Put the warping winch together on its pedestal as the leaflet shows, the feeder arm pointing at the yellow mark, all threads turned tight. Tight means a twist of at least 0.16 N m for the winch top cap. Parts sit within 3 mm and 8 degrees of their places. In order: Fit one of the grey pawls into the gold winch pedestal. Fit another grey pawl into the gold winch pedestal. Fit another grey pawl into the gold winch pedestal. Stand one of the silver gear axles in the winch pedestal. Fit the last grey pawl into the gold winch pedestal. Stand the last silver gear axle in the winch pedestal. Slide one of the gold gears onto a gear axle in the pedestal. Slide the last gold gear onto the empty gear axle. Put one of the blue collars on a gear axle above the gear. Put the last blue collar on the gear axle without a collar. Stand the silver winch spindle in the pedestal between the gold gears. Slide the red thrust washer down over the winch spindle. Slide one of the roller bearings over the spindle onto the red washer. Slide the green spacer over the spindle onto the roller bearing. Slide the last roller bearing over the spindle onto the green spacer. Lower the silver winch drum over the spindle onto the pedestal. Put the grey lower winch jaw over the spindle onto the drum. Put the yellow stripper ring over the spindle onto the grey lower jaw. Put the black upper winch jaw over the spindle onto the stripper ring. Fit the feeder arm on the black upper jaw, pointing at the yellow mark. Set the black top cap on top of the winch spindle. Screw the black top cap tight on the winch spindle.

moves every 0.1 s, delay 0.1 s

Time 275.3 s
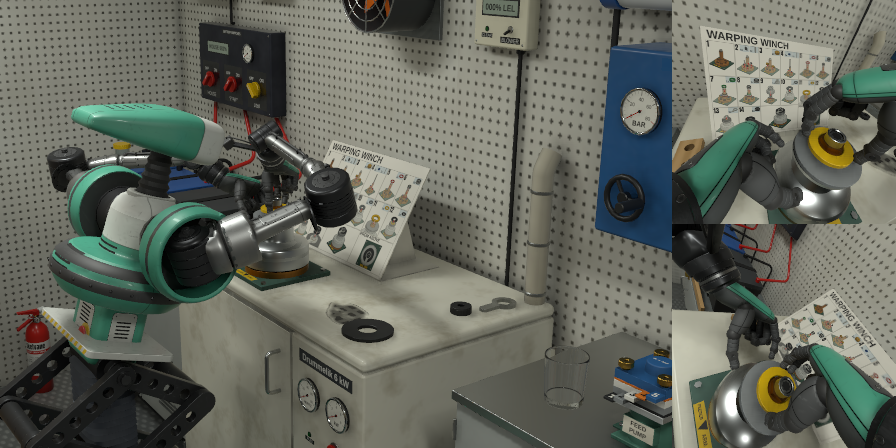C517 R464655796498600503527497596067t515505624i524587626m506587625r490541559l478540553e499623697 L454665810540570440418498443045t515494624i515413625m507457574r490460566l479461560e330640826

R500507499
R500506500
hold
hold
hold
Rt500503500i500499500m500498500
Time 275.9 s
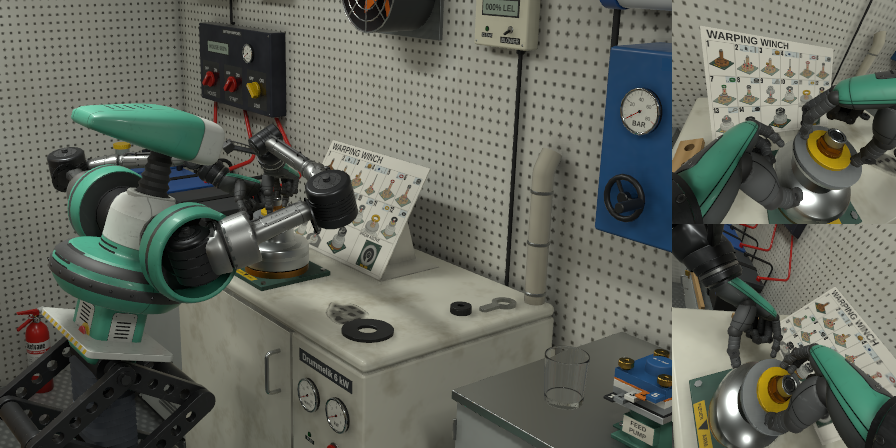C517 R464657796498600503527497596067t515505624i524587626m506587625r490541559l478540553e500624697 L454665810540570440418498443045t515494624i515413625m507457574r490460566l479461560e330640826

Rt501500500i500501500m500499500
Rt500499500m500501500
Rt500499500i500502500m500502500
Rt500498500i500503500m500503500
Rt500497500i500503500m500503500
R500500499t500496500i500504500m500506500r500500502l500500502
Ri500504500r500499505l500499504
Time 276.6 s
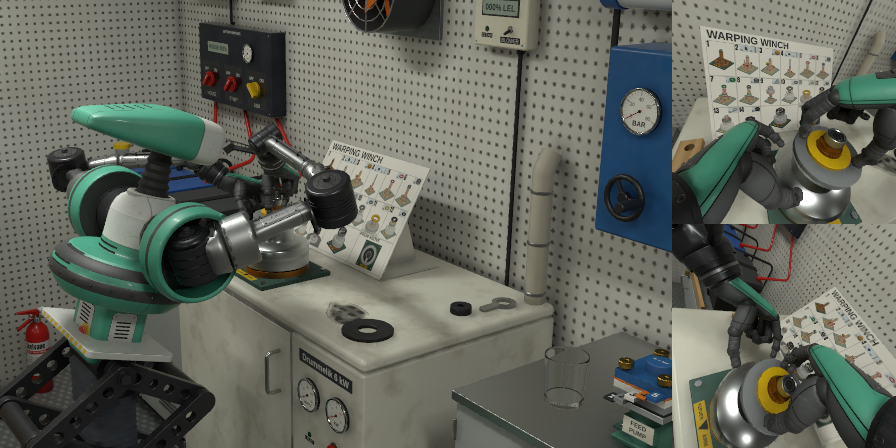C517 R464657796498600503527497596073t515502624i524591626m506590625r490541559l478540553e500624697 L454665810540570440418498443045t515494624i515413625m507457574r490460566l479461560e330640826

Rt500498500
Rr500500504l501499503
R498493500r500500502
R496481501l501500502e496490503
R496478501r500500501e494488503
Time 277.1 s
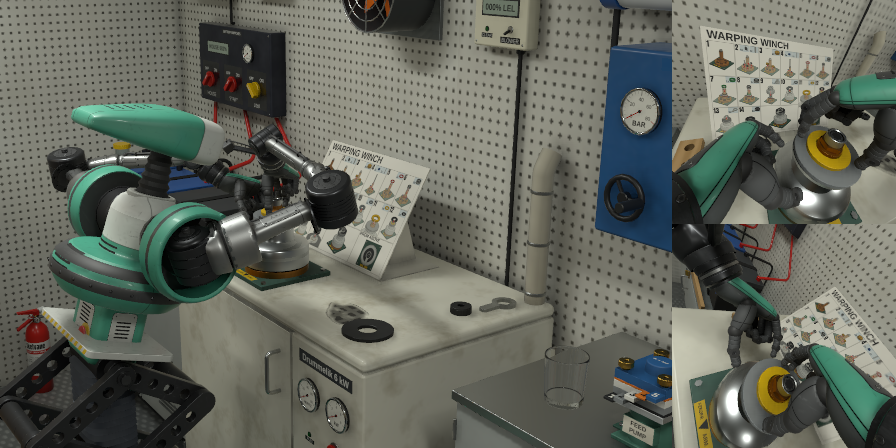C517 R464656795498600503527497596081t515499624i524594626m506595625r490540565l479539558e500624697 L454665810540570440418498443045t515494624i515413625m507457574r490460566l479461560e330640826

R497486501l500500501e496491501
Re498496501
hold
hold
hold
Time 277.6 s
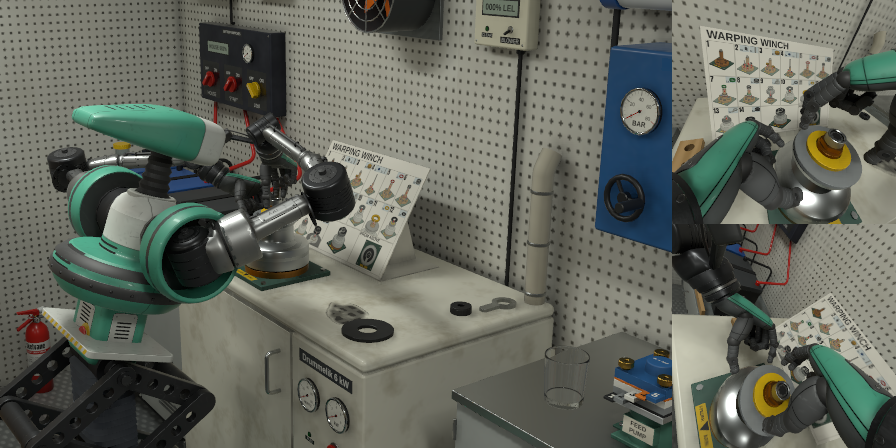C517 R463650796498600503527497596081t515499624i524595626m506595625r490540566l479539560e498620698 L454665811540570440418498443045t515494624i515413625m507457574r490460566l479461560e330640826

Rt500496500i500506498m500503500r500500501
Rt499484496i499518493m500512496r499501515l500499505
Rt499474490i498526488m499522492r496524541l499507529
Rt501473485i497524486m498529485r495564544l495540544
Rt499481487i498518488m498520489r497580522l489578523
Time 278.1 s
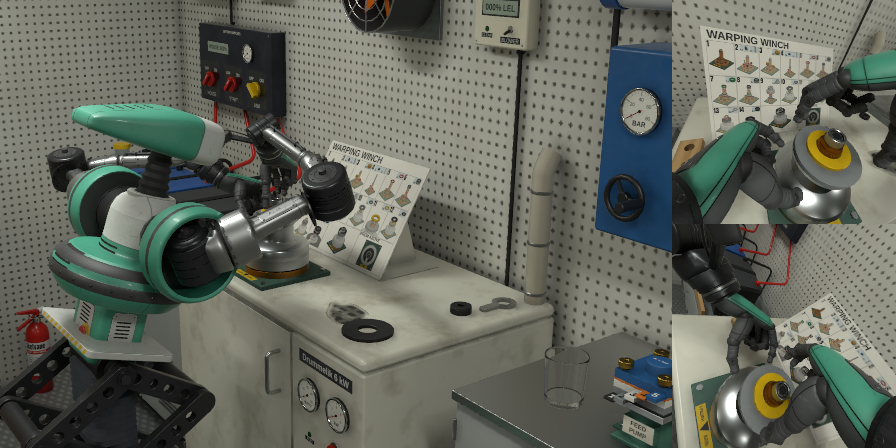C517 R463651796498600503527497596096t514483621i523612619m506607621r489543587l479538571e498620697 L454665810540570440418498443045t515494624i515413625m507457574r490460566l479461560e330640826

Rt500490491m499513491r500558499l489574494
Rt500495494i500504497r503525492l495543479
Rr502513493l501514487
R499497499499500500500t501503503i500496503m500497503r501502501l504497503
R494484497498500499500t500509508i500491508m500491508r500494507l504490510
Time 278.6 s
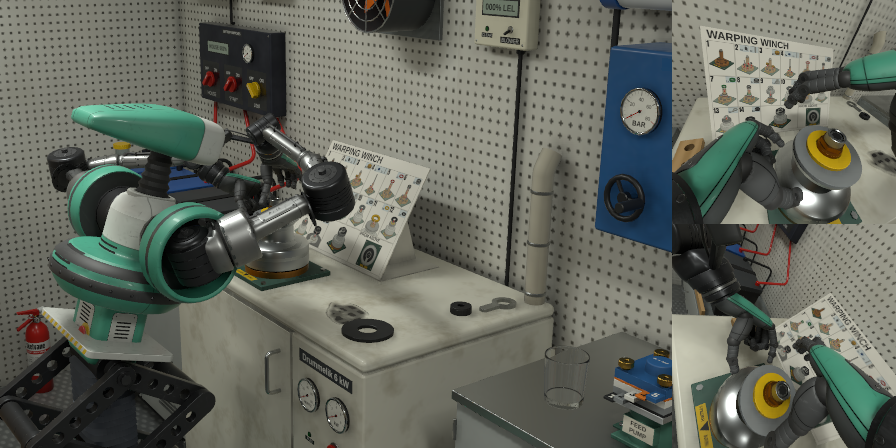C517 R463651796498600503527497596096t515464606i521630607m504630608r488625608l468623586e498620697 L454665810540570440418498443045t515494624i515413625m507457574r490460566l479461560e330640826

R490469494497500498500t500511509i500488510m500488510r500489509l502490509
R489461484496499497500t500511508i500489509m500488509r500494504l501496504
R494463471495499497500t500508505i500493505m500494504r500495503l500498501
R505472456494500497500t500501502i500497501m500499500l500499501
R518481446495500497500t500498498i500496501m500498500e509496462
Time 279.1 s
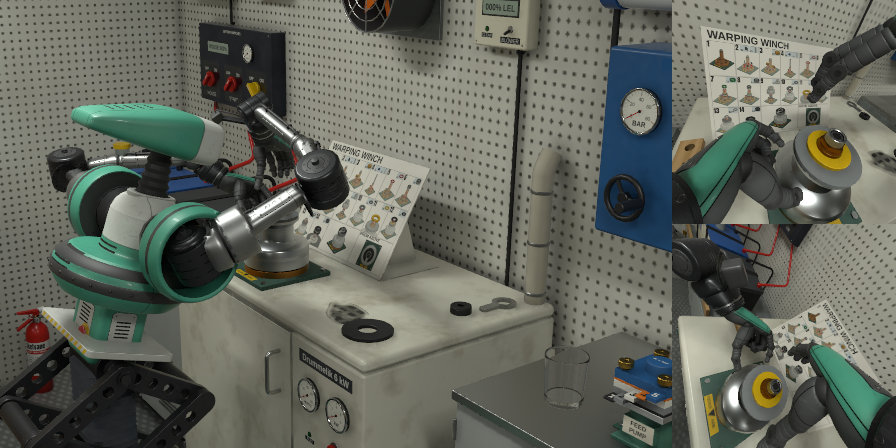C517 R460637790502600498526502597096t515478618i521616619m504616620r488618615l472613596e495614697 L454665811540570440418498443045t515494624i515413625m507457574r490460566l479461560e330640826

R528492442496501498500t500496497i500499500m500499501e513504451
R533500442497501498500t500502500i500501500e514512446
R536507444498502499500i500501500m500501500e513520443
R538512446499503499500t500505502i500497501m500499500e509524441
R540518448500503500500t500501501i501500500e503527439
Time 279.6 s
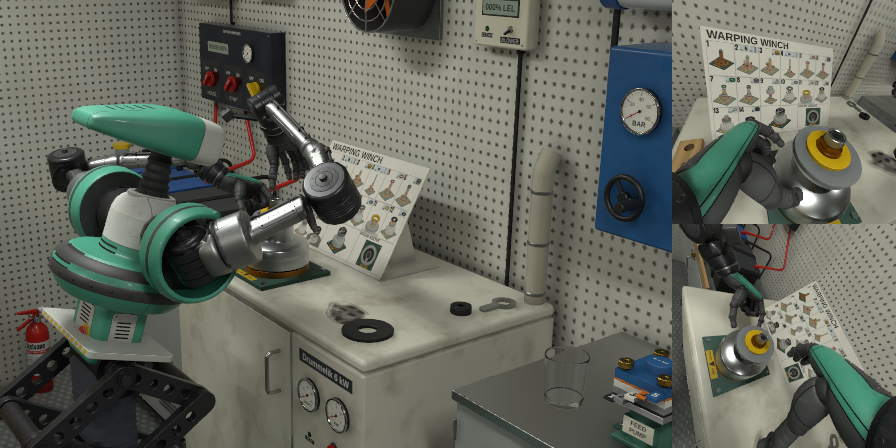C517 R473634762506600492528506596096t515478618i521614619m504615620r488615617l472612597e501617674 L454665810540570440418498443045t515494624i515413625m507457574r490460566l479461560e330640826

R540522450501503500500
R540525452501503500500i500502499
R538528453502504500500
R537533455502504500500
R535537457502504500500
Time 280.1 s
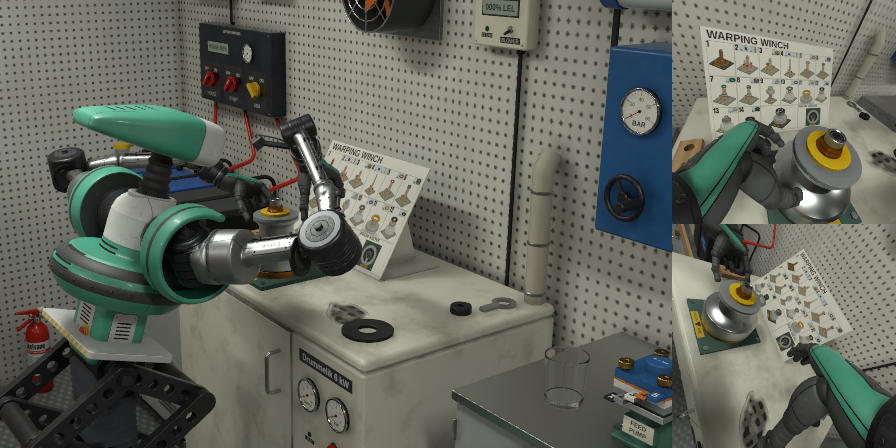C517 R492645738506600495533503594096t515479619i521614619m504614620r488615617l472612597e498633643 L454665810540570440418498443045t515494624i515413625m507457574r490460566l479461560e330640826

R534541460502504500500
R532544462503503500500
R530547464503503500500
R527550465502503500500
R523553468501503500500
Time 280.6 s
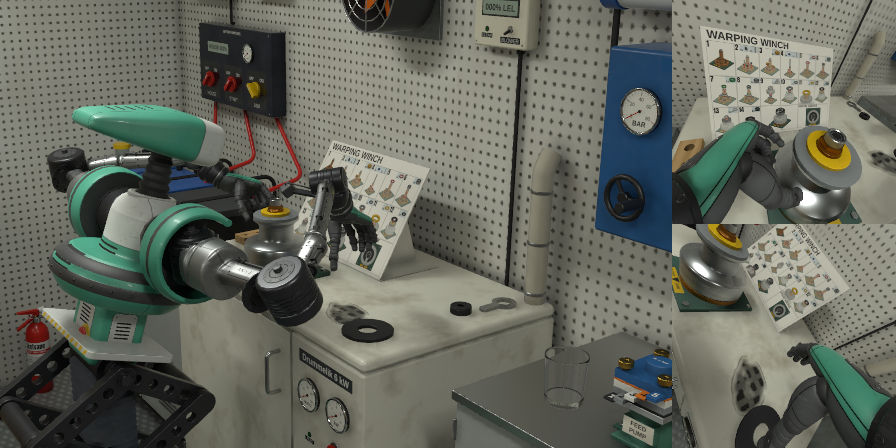C517 R508666718505600499539499592096t515479619i521614619m504614620r488615617l472612597e480645618 L454665810540570440418498443045t515494624i515413625m507457574r490460566l479461560e330640826

R520554471501502500500
R516548476e476503486
R511539481e483505490
R506523489500501499500e490503494
hold
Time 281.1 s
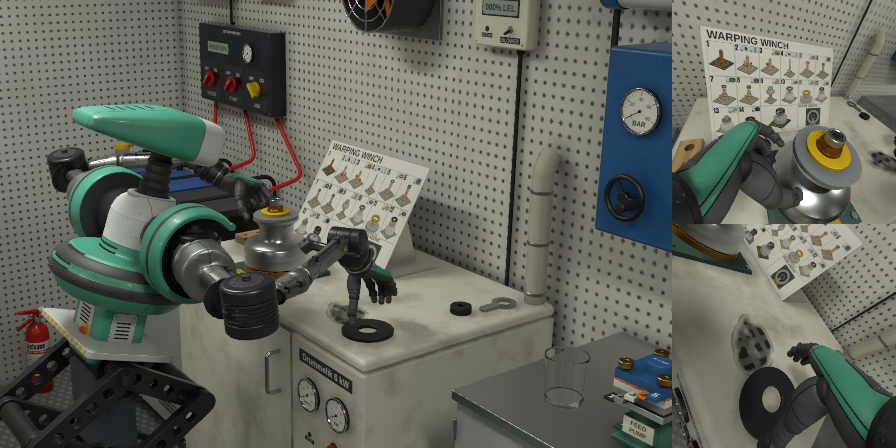C517 R518690704505600501541497591096t515479619i521614619m504614620r488615617l472612597e465647608 L454665810540570440418498443045t515494624i515413625m507457574r490460566l479461560e330640826

hold
hold
hold
hold
R500500500
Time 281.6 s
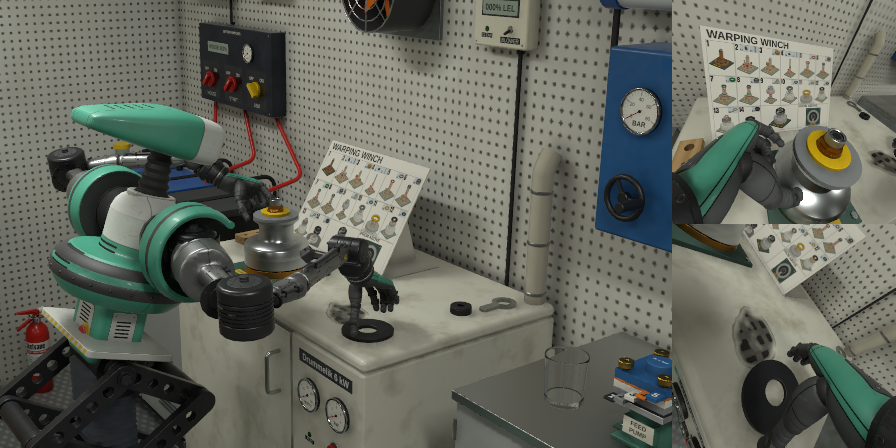C517 R518693703506600501542497591096t515479619i521614619m504614620r488615617l472612597e464647608 L454665810540570440418498443045t515494624i515413625m507457574r490460566l479461560e330640826

R500502500
R500504499
R500505499
R500505499
R500505500
R500505500
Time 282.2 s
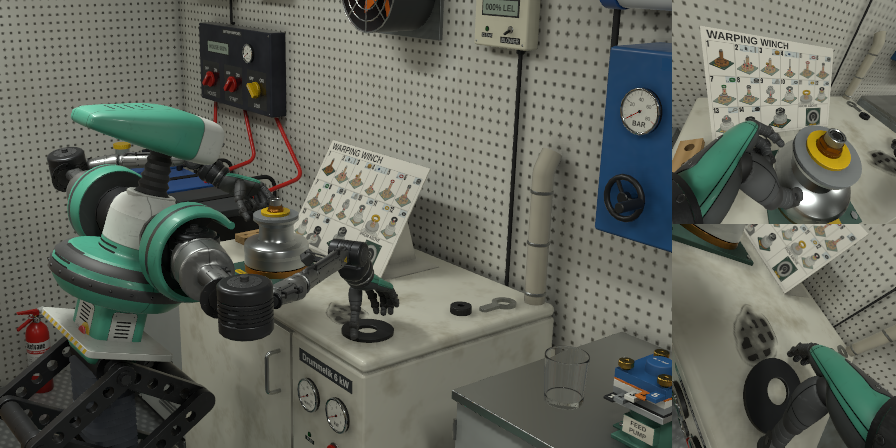C517 R518694703506600501542497591096t515479619i521614619m504614620r488615617l472612597e464647608 L454665810540570440418498443045t515494624i515413625m507457574r490460566l479461560e330640826

R500506500
R500506500
R500506500
R500505500
R500500500
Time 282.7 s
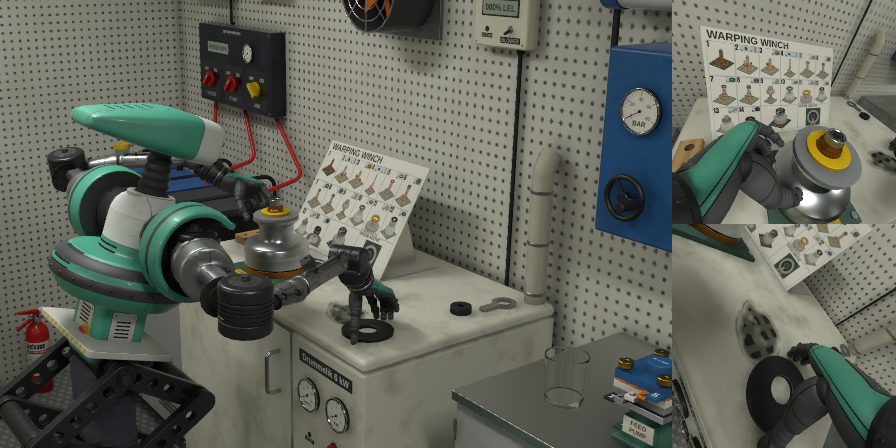C517 R518697703506600501542497591096t515479618i521614619m504614620r488615617l472612597e464647608 L454665810540570440418498443045t515494624i515413625m507457574r490460566l479461560e330640826

R500499499t501501500
hold
hold
hold
hold
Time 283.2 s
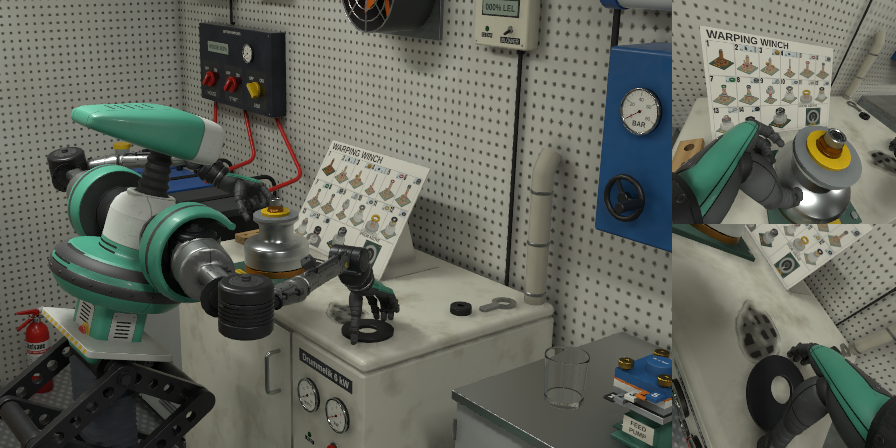C517 R518697703506600500542497591096t515479618i521614619m504614620r488615617l472612597e465647608 L454665810540570440418498443045t515494624i515413625m507457574r490460566l479461560e330640826

Rr500499501l500499501
Rt500504503i500496503m500496503r500495503l500496503
hold
Rt500506503i500495503m500496503r500494503l500495503
Rt500508504i500493504m500494503r500495502l500494504
Rr500495502
Rt500509503i500495502m500493502r500496501
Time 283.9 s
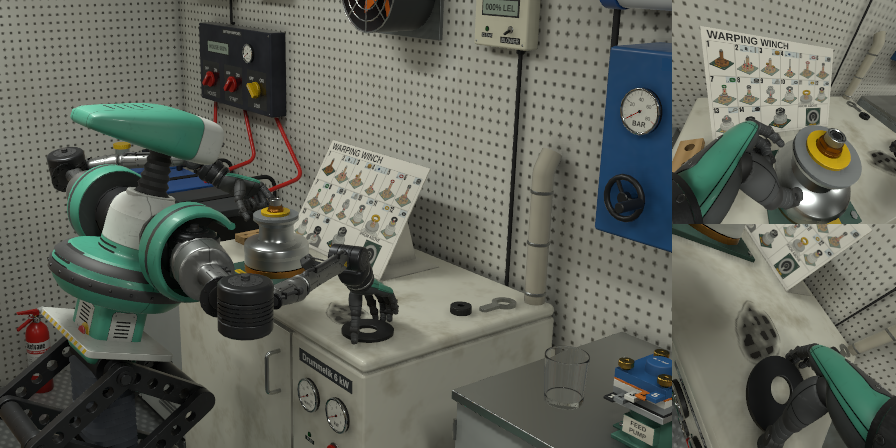C517 R518697703506600500542497591096t515482620i521608623m504611623r488608621l472606601e464647608 L454665810540570440418498443045t515494624i515413625m507457574r490460566l479461560e330640826

Rt500505502i500501500m500493501r500494500l500497501
Rm500493501l500497502
Rt500503501r499495500l501500500
Rt500507502i500497501m500499500r499501500
Rt500514504i500493502m500498500
Rt500521506i500491503m500496501l500499500
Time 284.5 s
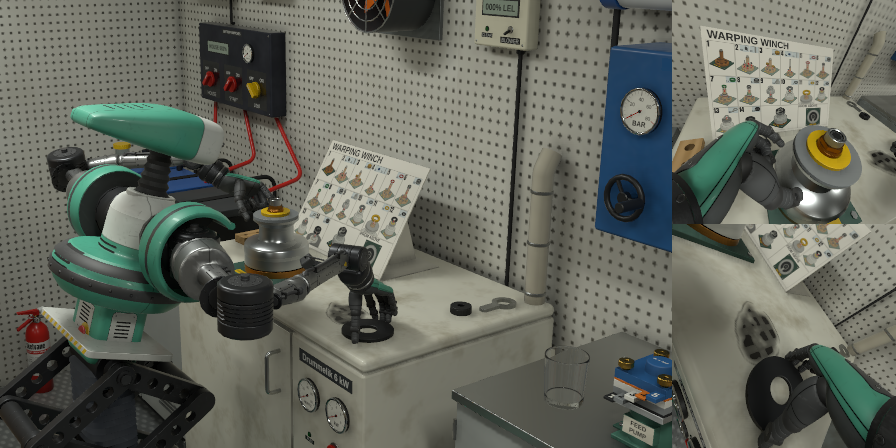C517 R518696703506600501542497591096t515483621i521607624m504608624r487601621l472602604e464647608 L454665810540570440418498443045t515494624i515413625m507457574r490460566l479461560e330640826

Rt501522505i500491503m500494501r500499500
R500501500
R500496501i499489503m500494501
R499489504501499500500m500493501
R495480512501496499500
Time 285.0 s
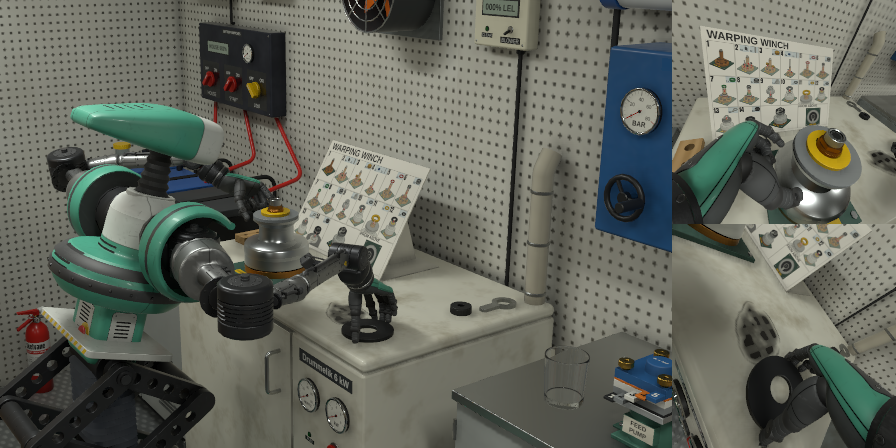C517 R518696703506600500542498591096t515487623i521607624m504608624r487602621l472601604e464647608 L454665810540570440418498443045t515494624i515413625m507457574r490460566l479461560e330640826

R490473524501492499500
R485467536501490499500
R481463544501488499500t499518504
R477462548501488499500
R475462549502488499500
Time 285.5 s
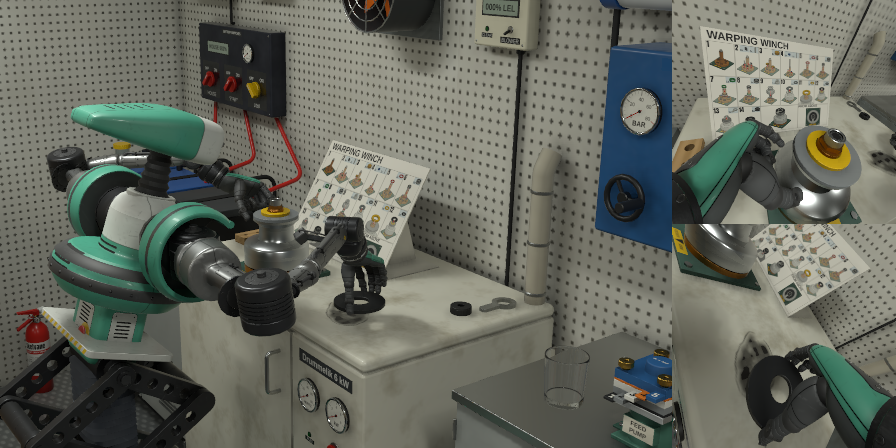C517 R513683716507600503530495595096t515487623i521607624m504608624r487602621l472601604e474646613 L454665810540570440418498443045t515494624i515413625m507457574r490460566l479461560e330640826

R473463549502489499500
R472464549501489499500e538488542
R471465549501489499500e535484548
R470466549500488499500e531481551
R469467549500488500500e526479555
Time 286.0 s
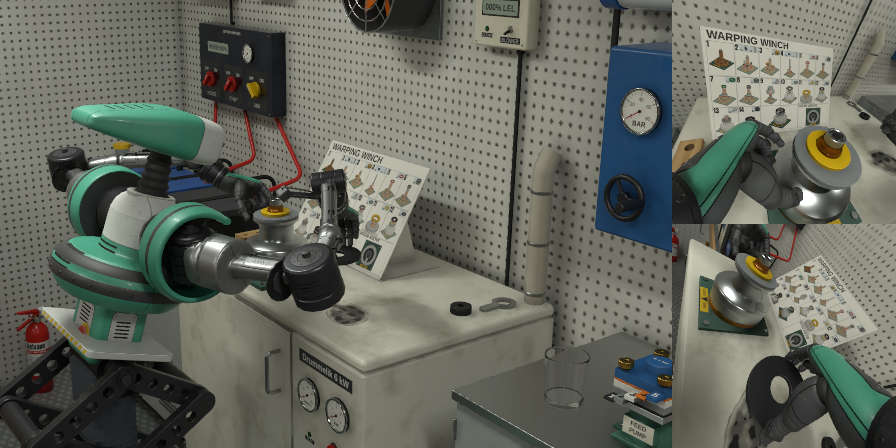C517 R500665741508600506510493599096t515487622i521607624m504608624r487601621l472601604e494641633 L454665810540570440418498443045t515494624i515413625m507457574r490460566l479461560e330640826

R468467550500487500500
R467469550500486500500
R466472550500485501500
R465475550499484501500e504481563
R464477551499483500500e498481564
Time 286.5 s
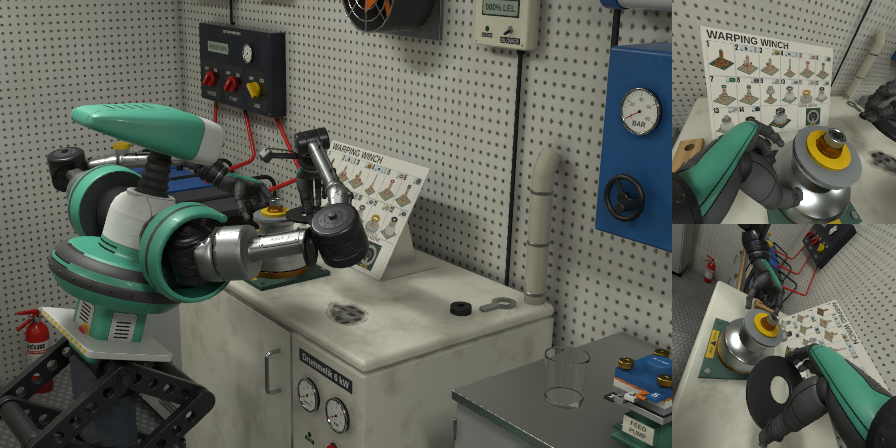C517 R484649766506600506487495599096t515487622i521607624m504608624r487601621l472601604e504631663 L454665810540570440418498443045t515494624i515413625m507457574r490460566l479461560e330640826

R464483551499483500500e493484562
R464492549499484500500e490492558
R468501541499488500500e489496547
R475508530500492500500e491499532
R484510517501496500500e495502518
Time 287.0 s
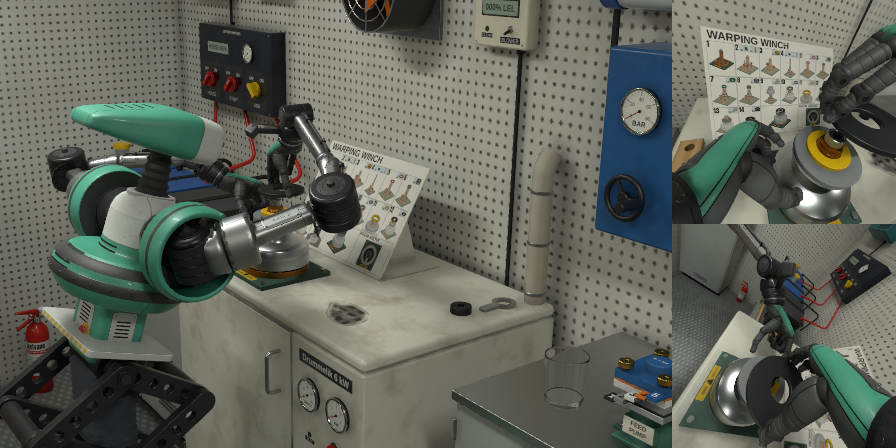C517 R467642790504600504461497592096t515487623i521607624m504608624r487601621l472601604e501624693 L454665811540570440418498443045t515494624i515413625m507457574r490460566l479461560e330640826

R493505507t499517504m501493501r500499501
hold
hold
Rt500517504r500498500
hold
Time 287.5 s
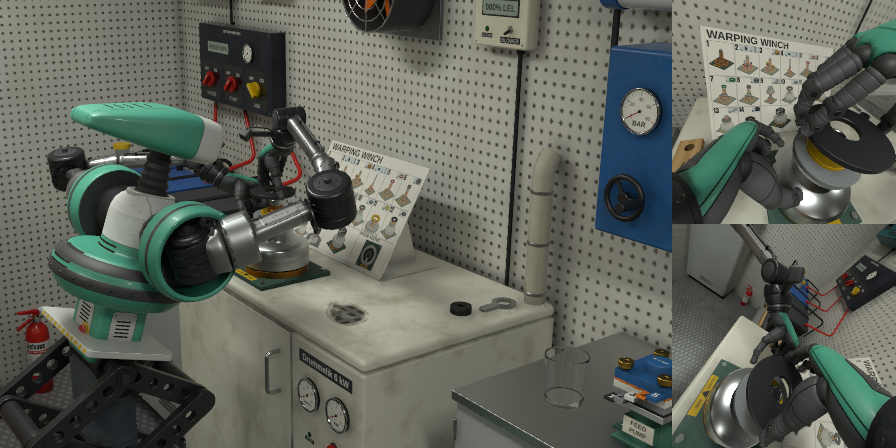C517 R463645795504600505458497590096t514486622i521607624m504608624r487601622l472601604e500625697 L454665810540570440418498443045t515494624i515413625m507457574r490460566l479461560e330640826

hold
hold
R501500499
hold
hold
hold
